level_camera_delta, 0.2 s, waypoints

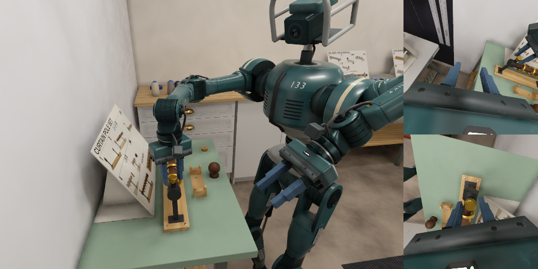R -90 428 600, -1 100 0, -84 0 -54, 36. L 138 334 413, -78 58 -23, -29 -2 96, 46. Base. Camera 605, -1 43 90, 100 1 0

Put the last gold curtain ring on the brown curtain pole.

R501500500501444500500 L500500500501499500500 B500500500
